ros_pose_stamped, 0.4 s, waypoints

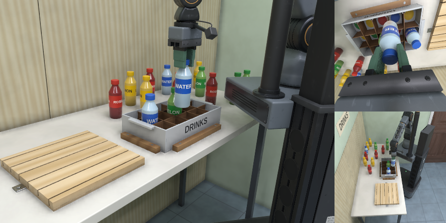R 45 396 245, 1 0 -100, -61 79 -1, 29. Base. Camera -778 630 388, 92 -21 -33, -21 -98 4
pose: {position: {x: 0.0446, y: 0.3962, z: 0.2452}, orientation: {x: -0.320, y: 0.947, z: -0.003, w: 0.002}}
gripper: {position: 0.0290}
base: {forward: 0.0000, left: 0.0000, turn_left: 0.000}

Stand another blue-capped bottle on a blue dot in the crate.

pose: {position: {x: 0.0288, y: 0.4126, z: 0.2203}, orientation: {x: -0.320, y: 0.947, z: -0.001, w: 0.002}}
gripper: {position: 0.0003}
base: {forward: 0.0002, left: 0.0000, turn_left: 0.000}
